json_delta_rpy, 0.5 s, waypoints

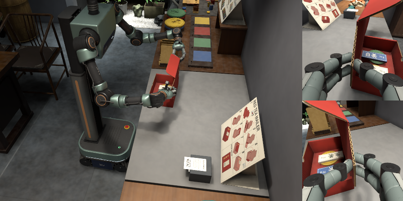R 570 -174 998, 24 89 -38, 97 -26 1, 0, tips 0 -6 144, 12 7 147, -12 8 146. L 577 174 998, 20 -90 -38, -98 -22 -1, 0, tips 0 7 144, 12 -6 146, -12 -6 146. Base. Camera 712 -1455 2054, -16 73 -67, 98 20 -1

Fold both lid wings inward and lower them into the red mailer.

{"right": {"position": {"x": -26.5, "y": 17.0, "z": -0.4}, "rotation": {"roll": 2.2, "pitch": 2.9, "yaw": -21.5}, "thumb": {"thumb_x": 0.0, "thumb_y": 31.1, "thumb_z": -22.2}, "index": {"index_x": 0.0, "index_y": -27.5, "index_z": -15.6}, "middle": {"middle_x": 0.0, "middle_y": -25.5, "middle_z": -14.7}}, "left": {"position": {"x": -27.9, "y": -15.9, "z": 0.6}, "rotation": {"roll": -2.0, "pitch": 2.9, "yaw": 21.3}, "thumb": {"thumb_x": 0.0, "thumb_y": -29.9, "thumb_z": -20.7}, "index": {"index_x": 0.0, "index_y": 23.5, "index_z": -13.3}, "middle": {"middle_x": 0.0, "middle_y": 26.6, "middle_z": -15.7}}, "base": {"forward": -0.1, "left": 0.1, "turn_left": 0.0}}
